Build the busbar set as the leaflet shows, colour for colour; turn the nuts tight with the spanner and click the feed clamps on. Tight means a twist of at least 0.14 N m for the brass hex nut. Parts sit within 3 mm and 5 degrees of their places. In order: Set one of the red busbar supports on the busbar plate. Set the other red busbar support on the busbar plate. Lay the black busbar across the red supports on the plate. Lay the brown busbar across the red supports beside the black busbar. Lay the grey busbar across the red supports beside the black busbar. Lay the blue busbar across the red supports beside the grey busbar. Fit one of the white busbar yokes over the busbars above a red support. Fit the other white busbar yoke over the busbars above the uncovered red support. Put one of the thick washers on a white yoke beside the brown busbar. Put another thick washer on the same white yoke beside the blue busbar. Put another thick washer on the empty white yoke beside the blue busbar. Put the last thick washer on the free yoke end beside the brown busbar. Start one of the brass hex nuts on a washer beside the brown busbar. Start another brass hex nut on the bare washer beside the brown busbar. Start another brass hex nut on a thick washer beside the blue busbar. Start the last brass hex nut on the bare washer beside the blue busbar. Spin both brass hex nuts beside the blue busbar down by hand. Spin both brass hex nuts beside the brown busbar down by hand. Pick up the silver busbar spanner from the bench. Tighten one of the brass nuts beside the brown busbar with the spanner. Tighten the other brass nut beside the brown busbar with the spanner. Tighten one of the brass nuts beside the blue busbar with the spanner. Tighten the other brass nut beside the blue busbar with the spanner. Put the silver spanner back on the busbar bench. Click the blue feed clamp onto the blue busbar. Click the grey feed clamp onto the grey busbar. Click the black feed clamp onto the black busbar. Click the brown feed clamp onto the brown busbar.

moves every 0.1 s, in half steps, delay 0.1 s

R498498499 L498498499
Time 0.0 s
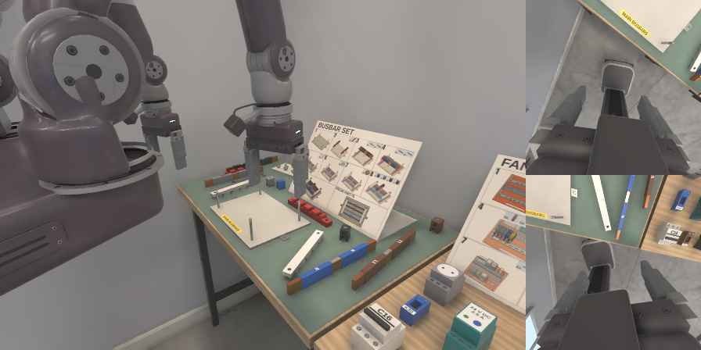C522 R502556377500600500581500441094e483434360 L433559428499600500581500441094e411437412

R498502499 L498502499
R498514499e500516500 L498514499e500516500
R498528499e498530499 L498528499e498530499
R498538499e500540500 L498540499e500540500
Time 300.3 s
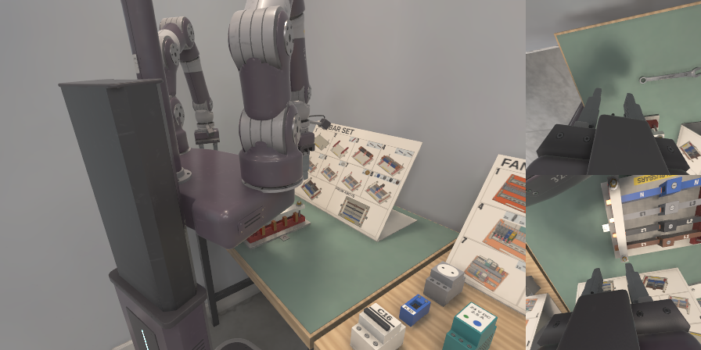C522 R520577440500600499449501586042e508459409 L441594531500600499598500517042e436475498

hold
hold
hold
hold
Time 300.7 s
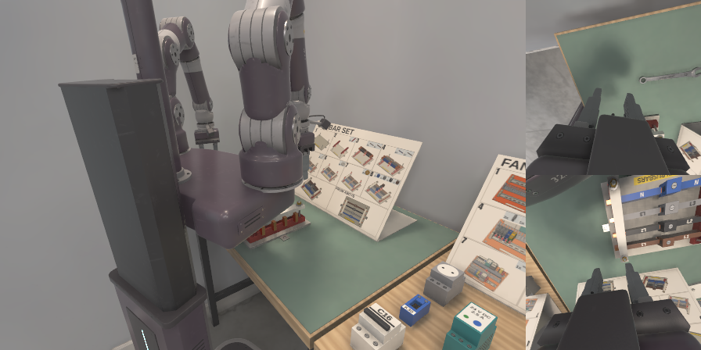C522 R520577440500600499449501586042e508459409 L441594531500600499598500517042e436475498

done
